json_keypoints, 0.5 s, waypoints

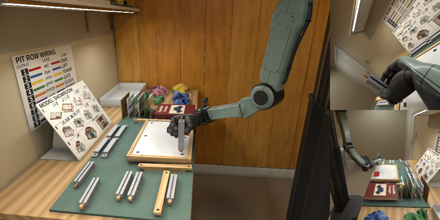R 445 30 145, -13 99 -2, 99 13 1, 18, tips 19 37 148, 31 75 150, 8 75 149, -14 52 68. Base. Camera 329 914 581, 19 -92 -36, -98 -19 -3
{"arm": {"points": [461.1, -89.2, 146.8, 426.3, 27.3, 144.7, 464.1, 32.3, 145.2], "thumb": [18.9, 37.5, 148.1], "index": [30.6, 74.5, 149.7], "middle": [7.7, 74.9, 149.5], "ring": [-13.6, 52.2, 67.7]}, "base": [0.0, 0.0, 0.000]}

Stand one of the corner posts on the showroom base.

{"arm": {"points": [458.6, -89.7, 141.6, 432.2, 27.9, 140.8, 455.3, 30.8, 140.9], "thumb": [21.4, 62.4, 139.1], "index": [28.8, 61.2, 145.8], "middle": [7.1, 62.4, 144.3], "ring": [-13.6, 52.3, 67.7]}, "base": [0.3, 0.0, 0.001]}
